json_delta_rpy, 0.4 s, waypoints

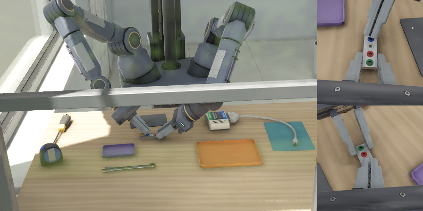R 475 -169 33, 44 64 -63, 82 -57 0, 2. L 489 -117 20, -20 -76 -62, -97 25 0, 24. Base. Camera 1985 -278 863, -89 9 -44, 13 99 -5

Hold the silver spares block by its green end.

{"right": {"position": {"x": 2.2, "y": 1.9, "z": -3.2}, "rotation": {"roll": 0.0, "pitch": -0.1, "yaw": 0.0}, "grip": 0.13}, "left": {"position": {"x": -0.3, "y": 0.0, "z": -0.6}, "rotation": {"roll": 0.1, "pitch": 0.1, "yaw": 0.0}, "grip": 0.00}, "base": {"forward": 0.1, "left": 0.0, "turn_left": 0.0}}
